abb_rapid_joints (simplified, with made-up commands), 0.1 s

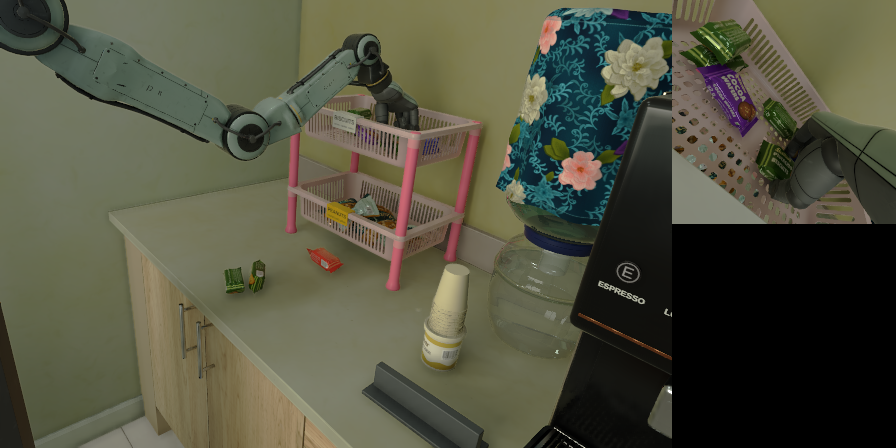R joints 20 54 71 -7 -86 -15, 807 -284 330, -5 -25 -97, 98 -19 0, 17, tips 20 30 149, 20 80 150, 8 52 87, -13 48 78. Torso joints 751. Base. Camera -292 -818 632, 77 49 -40, 56 -82 8
MoveAbsJ [19.7,54.2,71.4,-6.6,-86.5,-15.4], v10, fine, tool0;
g_MoveTo 17.1;
Set_thumb [19.6,29.9,149.0];
Set_index [20.5,80.0,150.4];
Set_middle [7.7,52.1,87.4];
Set_ring [-13.5,48.5,78.5];
Set_torso [751.4];
Set_base [0.0,0.0,0.0];

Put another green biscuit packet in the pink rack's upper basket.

MoveAbsJ [19.8,54.1,71.6,-6.5,-86.6,-15.5], v20, fine, tool0;
g_MoveTo 13.3;
Set_thumb [19.7,32.9,148.7];
Set_index [20.7,77.2,150.0];
Set_middle [7.5,52.4,87.1];
Set_ring [-13.5,48.5,78.1];
